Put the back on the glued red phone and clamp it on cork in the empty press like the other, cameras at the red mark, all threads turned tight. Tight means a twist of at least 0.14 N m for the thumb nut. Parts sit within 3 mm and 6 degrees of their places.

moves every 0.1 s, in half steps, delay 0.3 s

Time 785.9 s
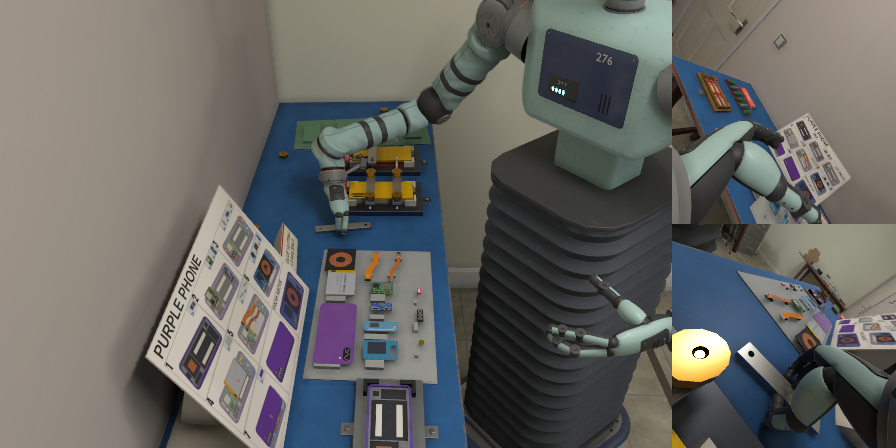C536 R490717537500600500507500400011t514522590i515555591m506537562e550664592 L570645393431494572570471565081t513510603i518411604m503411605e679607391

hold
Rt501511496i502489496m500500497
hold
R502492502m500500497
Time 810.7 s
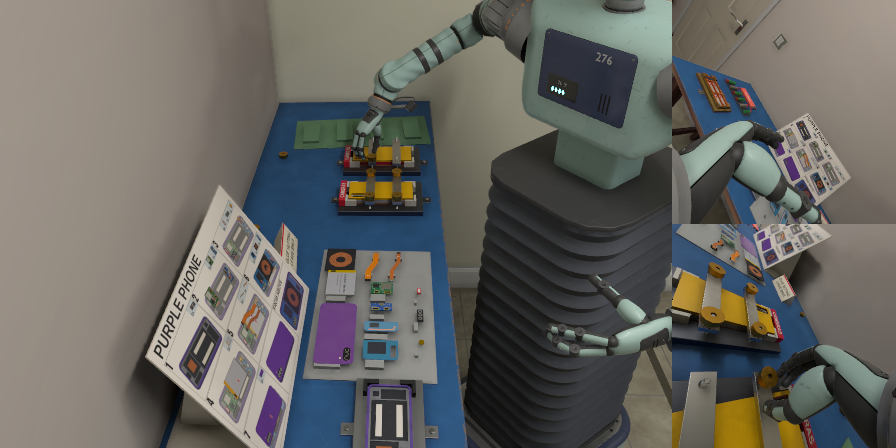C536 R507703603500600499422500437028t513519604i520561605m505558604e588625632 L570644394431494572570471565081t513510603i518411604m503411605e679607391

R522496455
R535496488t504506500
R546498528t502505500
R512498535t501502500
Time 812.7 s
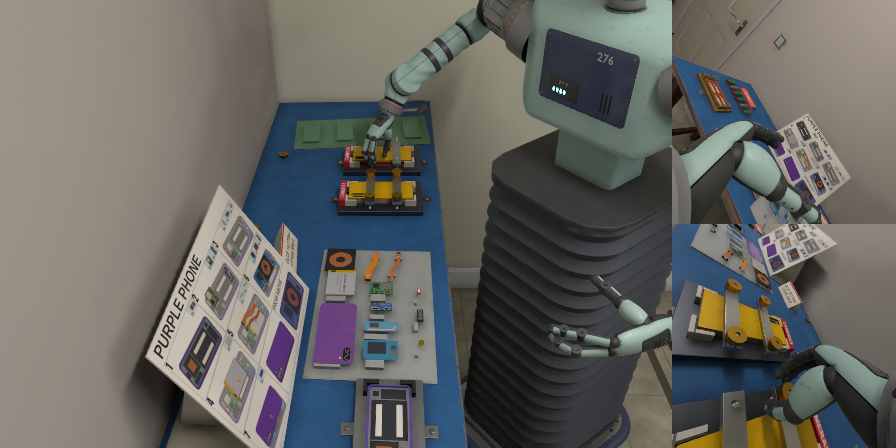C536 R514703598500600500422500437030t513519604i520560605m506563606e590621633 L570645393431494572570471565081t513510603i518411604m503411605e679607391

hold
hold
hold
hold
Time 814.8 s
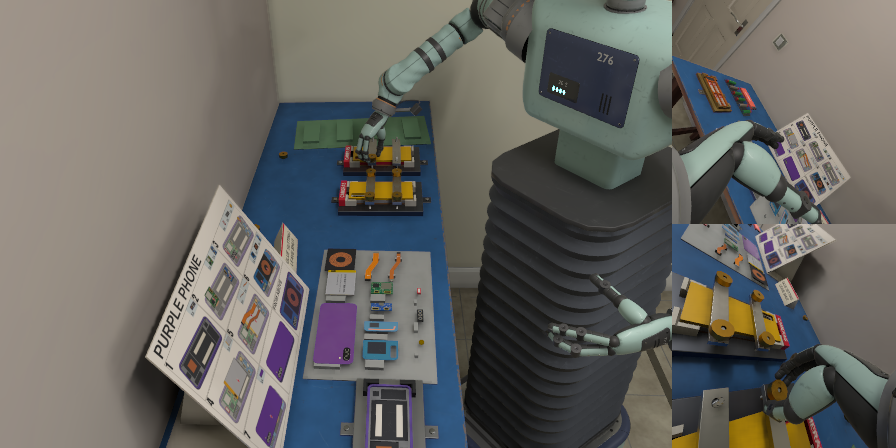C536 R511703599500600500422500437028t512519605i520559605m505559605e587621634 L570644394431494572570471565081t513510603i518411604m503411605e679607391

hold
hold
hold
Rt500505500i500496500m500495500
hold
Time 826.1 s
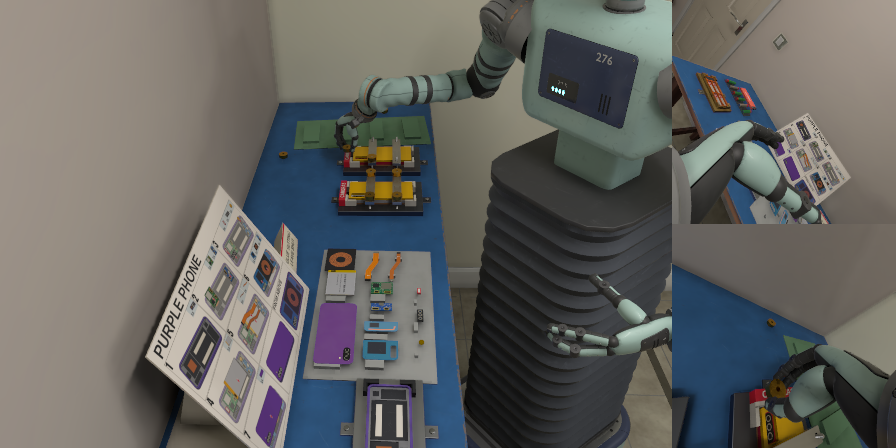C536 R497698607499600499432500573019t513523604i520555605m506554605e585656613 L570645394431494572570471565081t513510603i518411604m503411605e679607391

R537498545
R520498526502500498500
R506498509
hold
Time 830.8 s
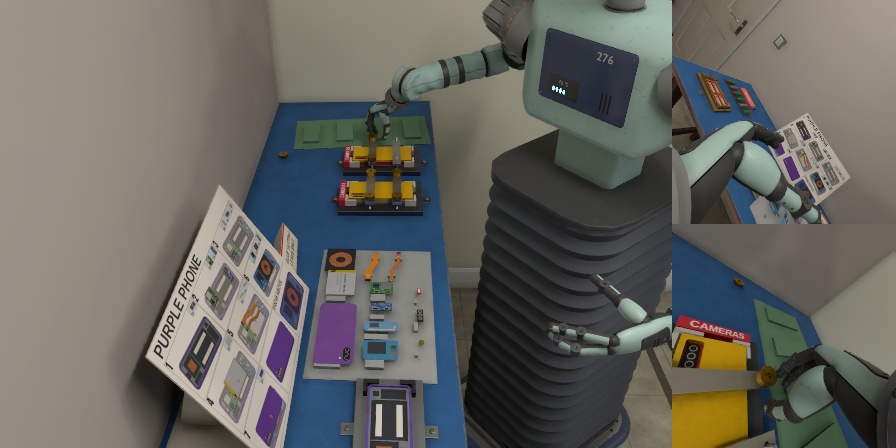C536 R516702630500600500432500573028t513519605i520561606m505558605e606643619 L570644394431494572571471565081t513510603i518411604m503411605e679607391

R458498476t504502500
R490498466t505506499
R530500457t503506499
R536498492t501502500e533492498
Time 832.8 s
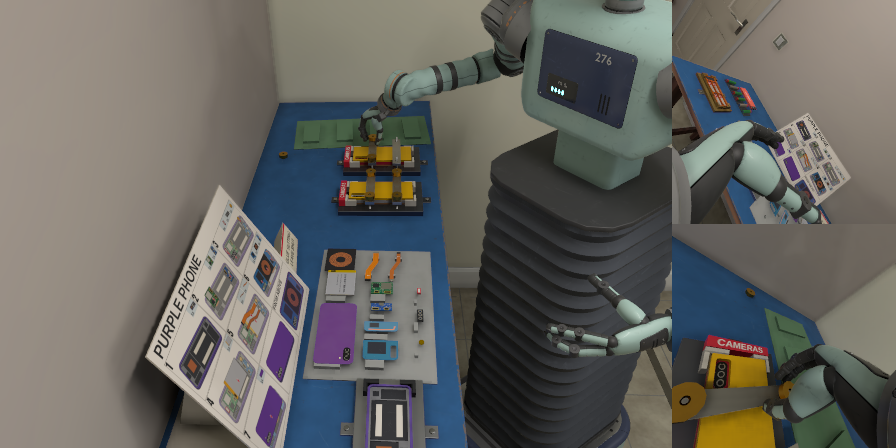C536 R512702623500600500432500573030t514520605i520559605m506565606e601647619 L570645393431494572570471565081t513510603i518411604m503411605e679607391

R470498543i499491499m500499500
R463496512i500497500m500501500
R472498473
R463500467i500501500
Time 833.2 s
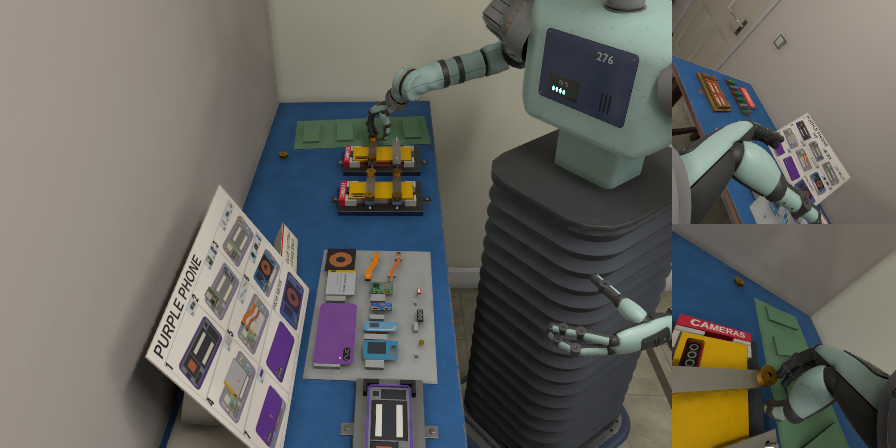C536 R516703630500600500432500573028t513519605i520561605m506558605e606642620 L570644394431494572571471565081t513510603i518411604m503411605e679607391

R458498474i500501500e458518499
R490498466t505507500e489512494
R530500459t503507499e529508485
R536498490t501502500e534494494
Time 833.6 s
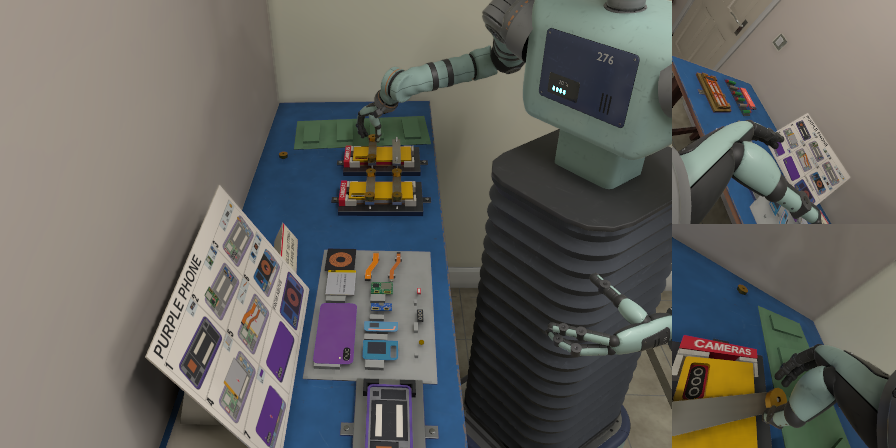C536 R509703627500600500432500573034t510513605i520559605m505559605e599645620 L570644394431494572571471565081t513510603i518411604m503411605e679607391

R527496529e523478508
R538498535t499499500
R544498524m499493499
R510500534m499495499
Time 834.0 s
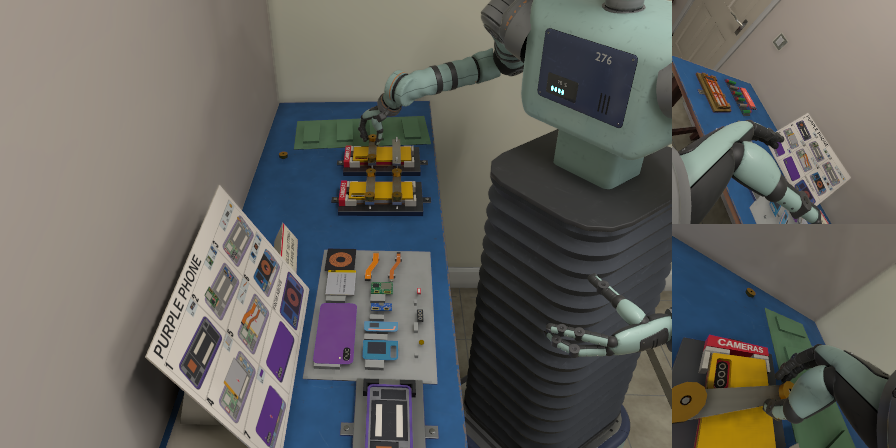C536 R512703623500600500432500573030t513520604i520559605m507565606e601646619 L570645393431494572570471565081t513510603i518411604m503411605e679607391

R470498543i499491499m500499500
R464498510i500497500m500501500
R473500471
R465498467i500501500
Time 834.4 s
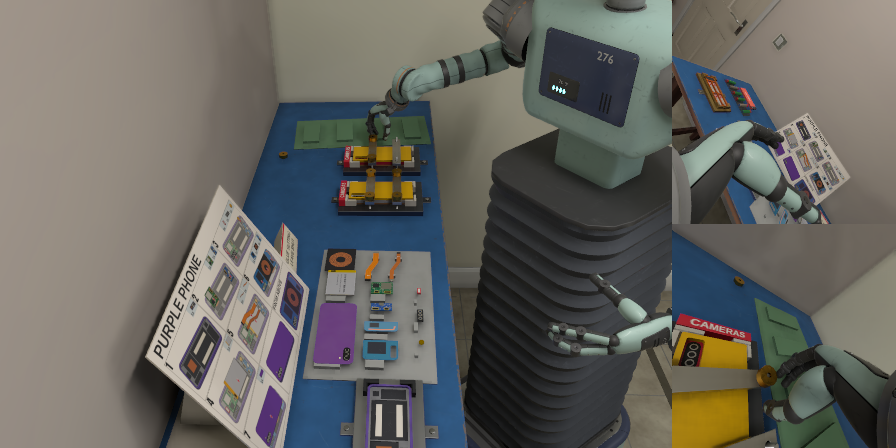C536 R516703630500600500432500573028t513519604i520561605m505558605e605642620 L570644394431494572571471565081t513510603i518411604m503411605e679607391

R458496476t504502500e458518499
R490498466t505507500e489512494
R530500459t503506500e527508486
R534498492t501502500
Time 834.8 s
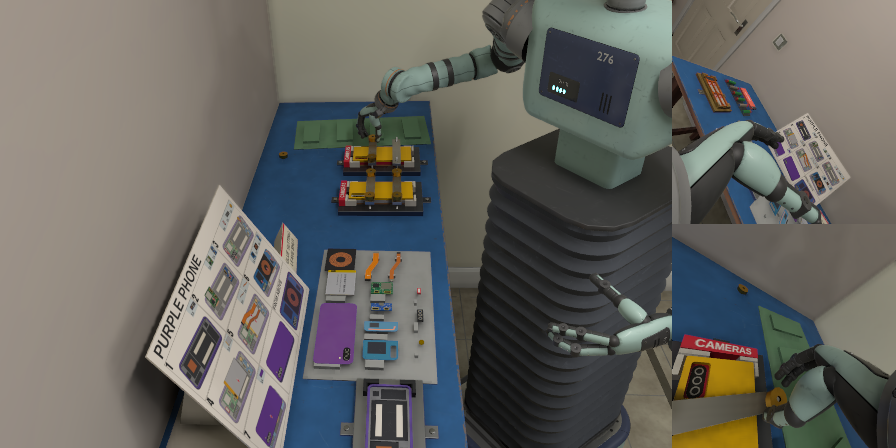C536 R509703627500600500432500573034t510513605i520559605m505559605e599645620 L570644394431494572571471565081t513510603i518411604m503411605e679607391

R527496529t499500500
R539498533t499499500m499495499
R544498524m499493499
R510500534i499494500m499495499
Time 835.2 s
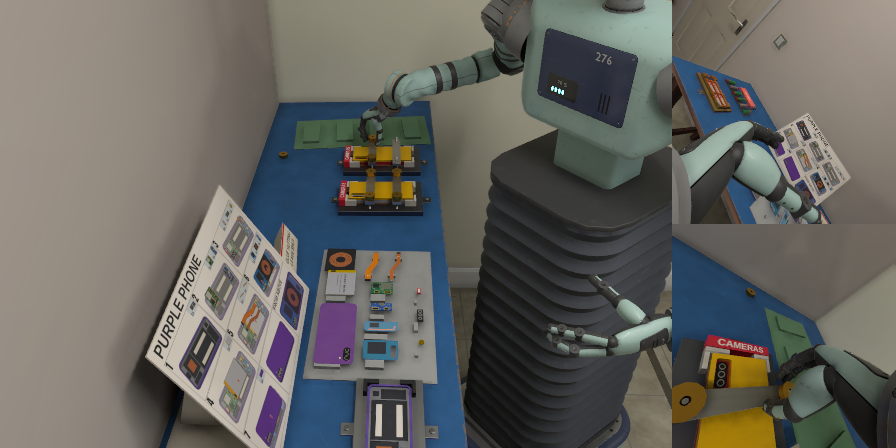C536 R512703623500600500432500573030t514520605i520560605m506565606e600646619 L570645393431494572570471565081t513510603i518411604m503411605e679607391

R470498543i499491500m500499500
R464498510i500497500m500501500
R473498471e476514498
R465498467i500501500
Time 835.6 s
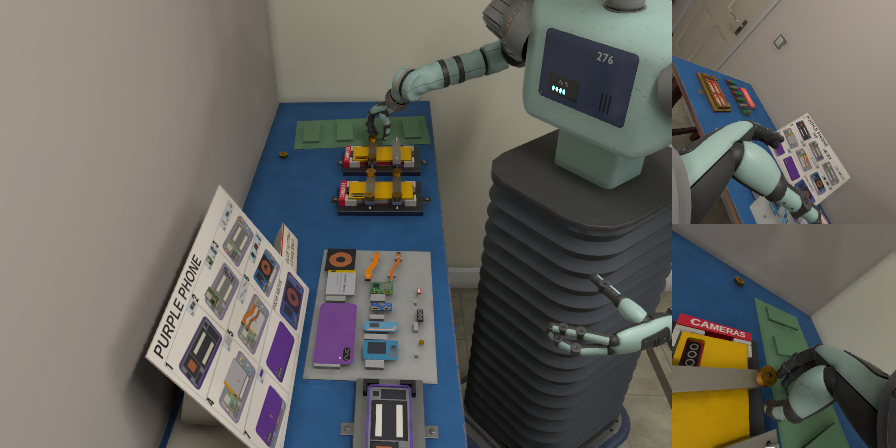C536 R516703630500600500432500573028t513519605i520561606m505558605e605642621 L570644394431494572571471565081t513510603i518411604m503411605e679607391

R457498478t504502500
R490498466t505506500
R528498456t503507499
R534498490t501502500
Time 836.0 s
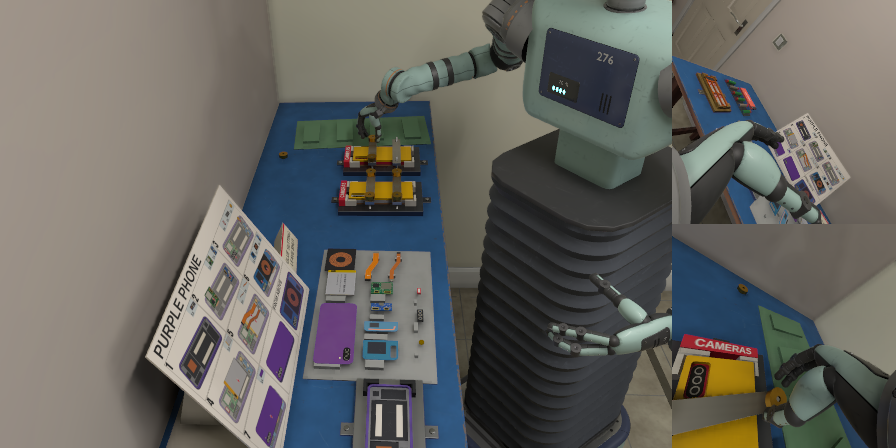C536 R509703627500600500432500573034t510513605i520559606m505559605e599644621 L570644394431494572571471565081t513510603i518411604m503411605e679607391

R527498529t499500500
R538500535e532470512
R546498526m499493499
R513498539m499494498
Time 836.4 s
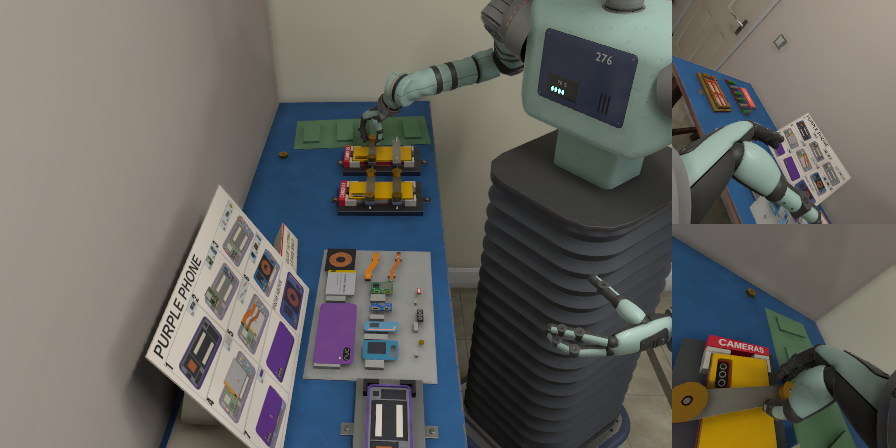C536 R512703622500600500432500573030t514520605i520559606m507565606e600646619 L570645393431494572570471565081t513510603i518411604m503411605e679607391

R474498544i498490499m500498500
R468498507i499496499m500501500
R482498466i500499500
R492498466i500501500
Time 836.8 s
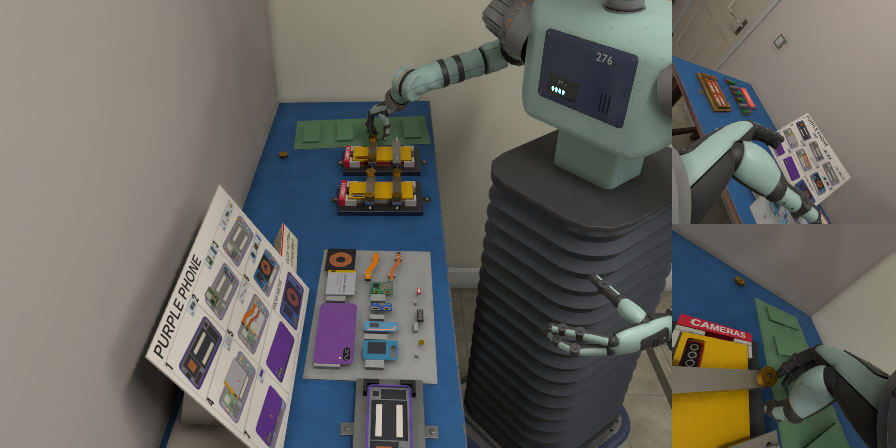C536 R516703630500600500432500573028t513519605i520561606m505558605e605641621 L570644394431494572571471565081t513510603i518411604m503411605e679607391

hold
hold
hold
hold
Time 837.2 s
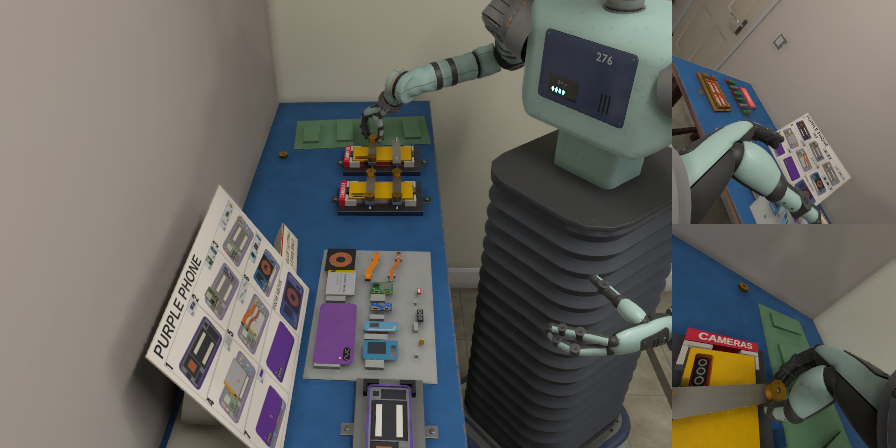C536 R513703626500600500432500573028t512519605i520559606m505560605e601644621 L570645394431494572570471565081t513510603i518411604m503411605e679607391

hold
R501484504t501498500i500503500m500502500
R502472513
R507474542500502500500m500502500
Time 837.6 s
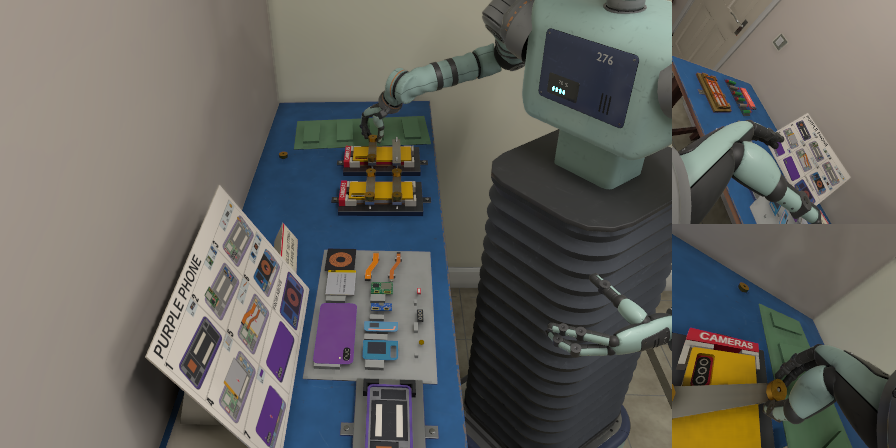C536 R513703626500600500432500573028t512519605i520559605m505560605e601644621 L570644394431494572570471565081t513510603i518411604m503411605e679607391

R512480571t500499500
R516486590e510452524
R517492597500502500500e506452523
R517494598e504476511
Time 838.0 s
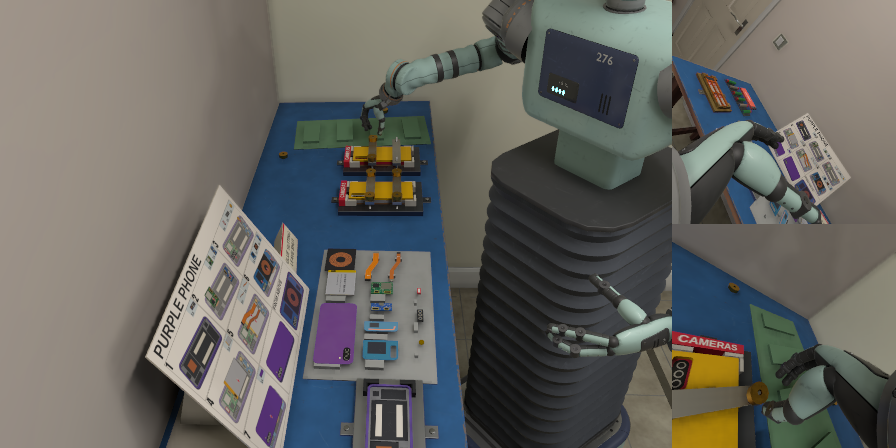C536 R514699633500600500433500574033t513517605i520562605m505562605e602640623 L570645393431494572570471565081t513510603i518411604m503411605e679607391

R517496598e502494502
R517498598e496504499
R517500598e487504502
R517506597502502500500
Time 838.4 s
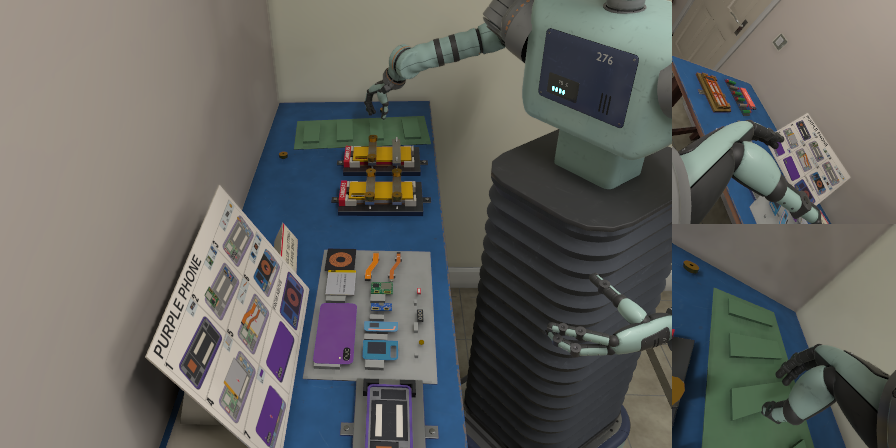C536 R518697654500600499433501574033t513517605i520562605m505562605e604632627 L570644394431494572570471565081t513510603i518411604m503411605e679607391

R516512594
R515520588500502500500
R513526575
R507528550502502500500
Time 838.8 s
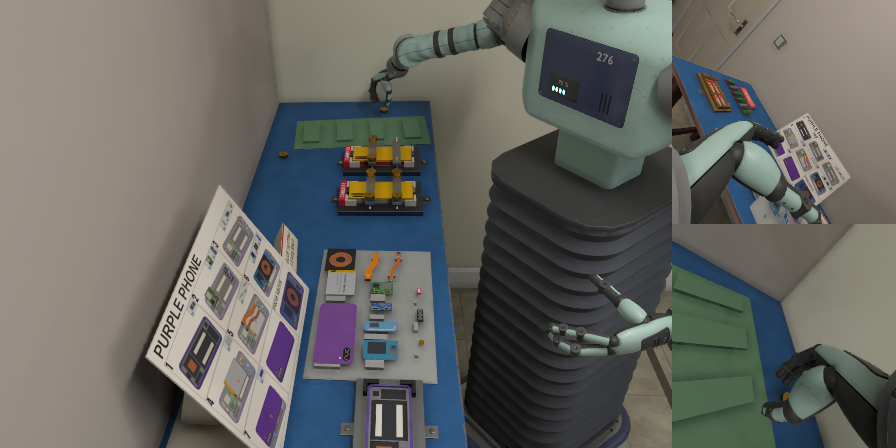C536 R522699676500600499434500575033t513517605i520562605m505562605e601631628 L570644394431494572570471565081t513510603i518411604m503411605e679607391

R502526523
R501514506
hold
hold
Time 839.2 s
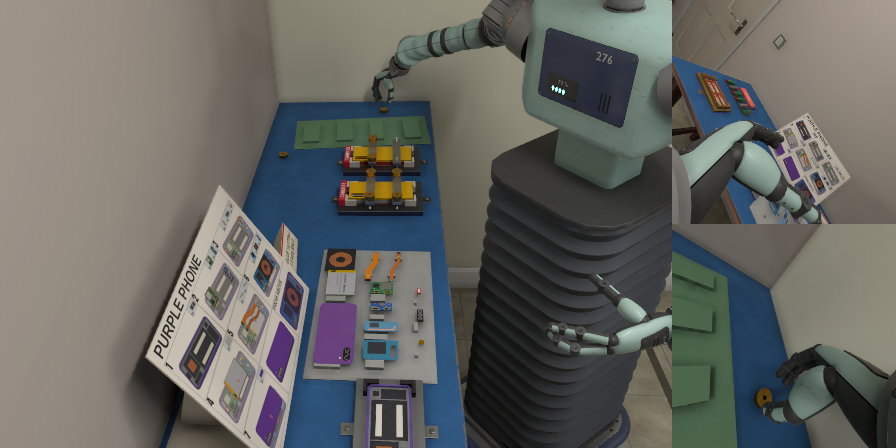C536 R524705690500600499435500576033t513517605i520562605m505562605e592631630 L570644394431494572570471565081t513510603i518411604m503411605e679607391

hold
R500508498
R501518496
R498522498
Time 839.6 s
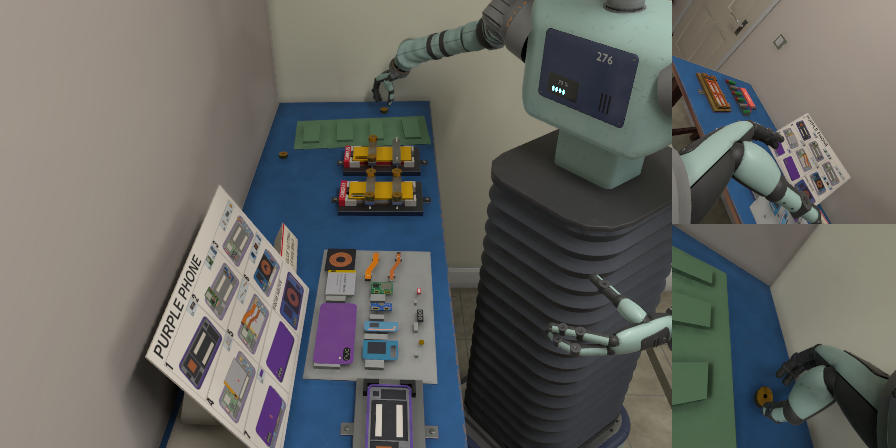C536 R525706691500600500435500576033t513517605i520562605m505562605e590633629 L570644394431494572570471565081t513510603i518411604m503411605e679607391

R498524498
R500520498
R500512500
R500504500
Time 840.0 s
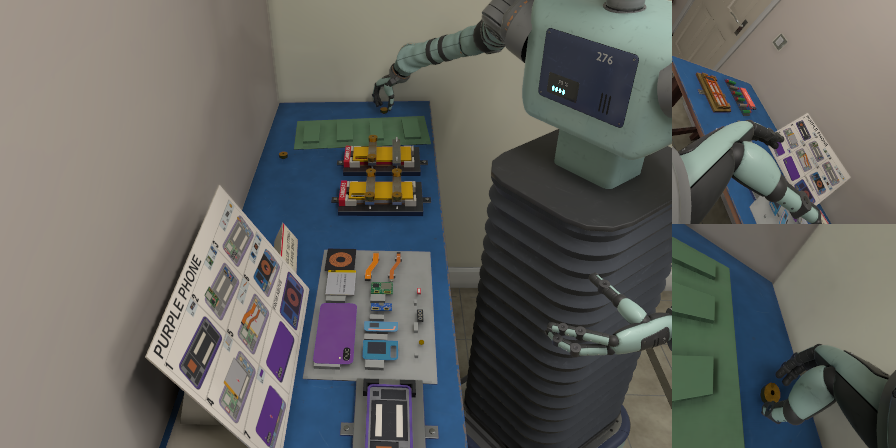C536 R525710691500600500435500576033t513517605i520562605m505562605e589635628 L570644394431494572570471565081t513510603i518411604m503411605e679607391

hold
hold
Rt500506500i500494500m500494500
Ri500489500m500490500
